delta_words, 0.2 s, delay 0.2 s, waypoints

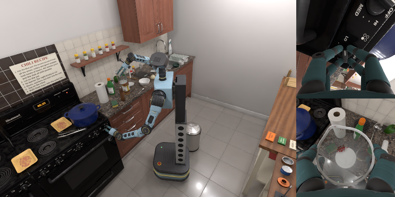R -370 714 1633, -65 75 12, 18 0 98, 112, tips 19 -67 128, 19 67 129, -19 60 133, -19 -62 132. L -538 1130 1202, -77 0 64, -31 -87 -37, 7, tips 19 10 130, 19 -13 131, -19 -12 131, -19 12 131. Base. Camera 1984, -6 56 83, 100 10 0

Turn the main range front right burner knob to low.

R right 2 up 1 away 1 tipaway 0 close 9t499519505i502471505m502442496r502561498 L right 3 up 3 away 1 tipaway 0 open 17t500510501i500493500m500491500r500508500 B500500500
